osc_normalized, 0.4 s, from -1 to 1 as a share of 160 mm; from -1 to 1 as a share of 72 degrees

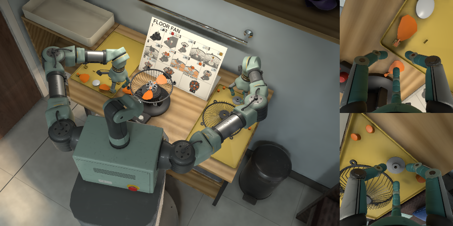R 585 -457 830, 0 0 -100, -17 -99 0, 50, tips 0 -33 147, 29 16 146, -28 16 147. L 507 172 834, 3 13 -99, 65 75 12, 45, tips 0 31 147, 26 -16 147, -26 -15 147. Base. Camera -461 -213 2167, 54 6 -84, 18 -98 5

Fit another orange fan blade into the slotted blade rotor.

[0.000, 0.000, 0.000, 0.000, 0.000, 0.000, 0.29, 0.000, 0.000, 0.000, 0.000, 0.000, 0.000, 0.000, 0.000, 0.000, 0.125, -0.145, -0.035, -0.116, 0.085, -0.086, 0.36, 0.000, 0.000, 0.000, 0.000, 0.000, 0.000, 0.000, 0.000, 0.000, 0.000, 0.000, 0.000]
